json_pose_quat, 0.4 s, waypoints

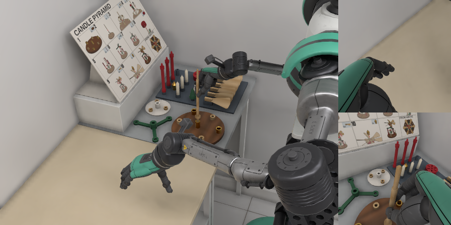R 423 -146 182, 40 30 -87, 61 -80 0, 0, tips 16 36 124, 17 56 125, 6 46 62, -10 42 56, -22 42 51. L 406 359 227, -1 0 -100, -100 0 1, 96, tips 15 12 123, 21 -106 124, 4 -106 125, -13 -107 122, -28 -104 102. Base. Camera 45 1028 1075, 31 -72 -62, -93 -35 -6
{"right": {"position": [0.423, -0.146, 0.182], "rotation": [0.080, -0.915, -0.310, -0.245], "gripper": 0.000, "thumb": [0.016, 0.036, 0.124], "index": [0.017, 0.056, 0.125], "middle": [0.006, 0.046, 0.062], "ring": [-0.010, 0.042, 0.056], "little": [-0.022, 0.042, 0.051]}, "left": {"position": [0.406, 0.359, 0.227], "rotation": [0.004, 0.707, -0.707, -0.001], "gripper": 0.096, "thumb": [0.015, 0.012, 0.123], "index": [0.021, -0.106, 0.124], "middle": [0.004, -0.106, 0.125], "ring": [-0.013, -0.107, 0.122], "little": [-0.028, -0.104, 0.102]}, "base": [0.000, 0.000, 0.000]}

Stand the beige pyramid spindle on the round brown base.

{"right": {"position": [0.423, -0.145, 0.171], "thumb": [0.017, 0.046, 0.121], "index": [0.018, 0.047, 0.121], "ring": [-0.011, 0.042, 0.056], "little": [-0.021, 0.041, 0.051]}, "left": {"position": [0.406, 0.358, 0.226]}}
